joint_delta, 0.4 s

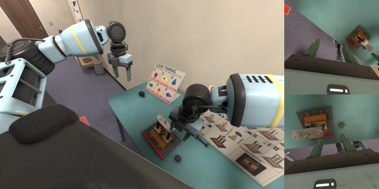R joints 118 12 -112 108 -75 68 110, 356 -7 193, 0 1 -100, -36 -93 -1, 56. L joints 121 57 -97 97 104 -100 -139, 449 343 334, 0 0 -100, 1 -100 0, 70. Torso joints 513. Base. Camera 93 39 597, 68 35 -65, 46 -89 0

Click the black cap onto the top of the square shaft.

R433543415589357429311509 L502501501501500499500500 B500500500
